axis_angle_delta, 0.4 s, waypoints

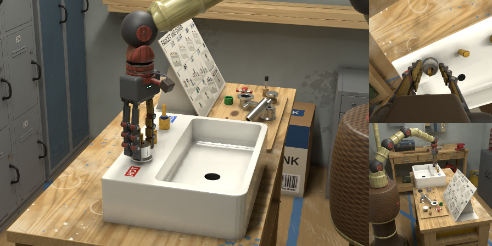R 429 638 1013, 0 0 -100, 6 -100 0, 51. Base. Camera -470 1630 1606, 57 -73 -37, -79 -62 2

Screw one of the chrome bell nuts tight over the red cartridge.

position: 0.0 -0.1 0.0; rotation: 0.00 0.00 1.00 51.2
base: 0.0 0.0 0.0
